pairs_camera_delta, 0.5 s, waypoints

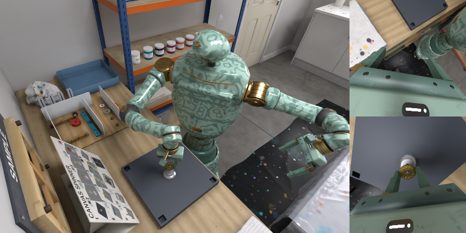R -23 225 969, -4 73 68, -99 -12 6, 41. L 434 173 809, -59 53 61, 13 -68 72, 110. Base. Camera 934, 4 -73 -68

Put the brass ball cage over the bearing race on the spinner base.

R: position x=+1 y=+13 z=+13 grip=-11 | L: position x=+0 y=+0 z=+0 | base forward=+0 left=+0 turn_left=+0.0
